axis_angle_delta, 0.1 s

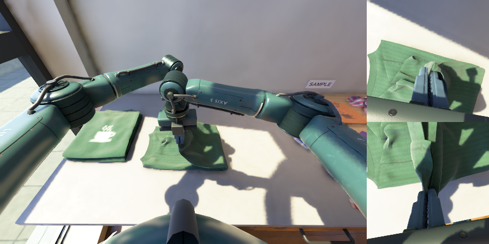R 438 12 970, 6 -5 -100, 1 -100 5, 4. L 635 26 971, 28 -6 -96, 1 -100 6, 4. Base. Head 0 41. Camera 113 0 1338, 75 0 -66, 0 -100 0

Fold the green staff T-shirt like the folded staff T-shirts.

right position: 0.0 0.0 0.0; gripper: 0.2
left position: 0.0 0.0 0.0; gripper: 0.2
base: 0.0 1.1 0.0
head: 0.0 0.1
